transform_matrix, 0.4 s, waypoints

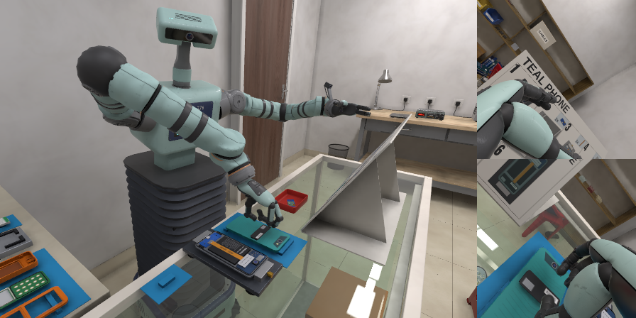R 566 -127 39, 0 0 -100, 99 15 0, 18, tips 14 18 91, 14 61 92, 5 36 62. L 567 298 278, 40 -90 17, -91 -37 16, 81, tips 13 10 103, 18 -89 104, 3 -89 105. Base. Camera 889 -544 393, -65 68 -34, 71 70 2
right matrix: -0.151 0.989 -0.003 0.566 0.989 0.151 0.002 -0.127 0.003 -0.003 -1.000 0.039; gripper: 0.018; thumb: 0.014 0.018 0.091; index: 0.014 0.061 0.092; middle: 0.005 0.036 0.062
left matrix: 0.080 -0.915 0.395 0.567 0.222 -0.370 -0.902 0.298 0.972 0.160 0.173 0.278; gripper: 0.081; thumb: 0.013 0.010 0.103; index: 0.018 -0.089 0.104; middle: 0.003 -0.089 0.105
base: 0.000 0.000 0.000

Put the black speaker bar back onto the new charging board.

right matrix: -0.149 0.989 -0.004 0.566 0.989 0.149 0.003 -0.128 0.004 -0.003 -1.000 0.013; index: 0.013 0.061 0.092
left matrix: 0.080 -0.915 0.396 0.567 0.222 -0.371 -0.902 0.299 0.972 0.160 0.173 0.277
